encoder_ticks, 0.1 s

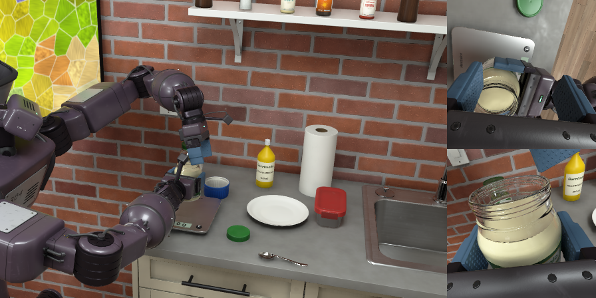R joints 103 26 -77 93 -45 -5 -54, 608 279 140, 9 100 -2, 100 -9 0, 83. L joints 120 88 -78 113 -77 76 54, 654 256 222, 28 -17 -94, 0 -98 18, 91. Torso joints 145. Camera 995 -1098 832, -18 90 -39, 98 21 4
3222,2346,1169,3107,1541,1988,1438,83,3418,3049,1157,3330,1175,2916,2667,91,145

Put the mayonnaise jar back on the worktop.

3221,2347,1170,3108,1541,1987,1438,74,3429,3080,1144,3365,1179,2898,2563,91,145
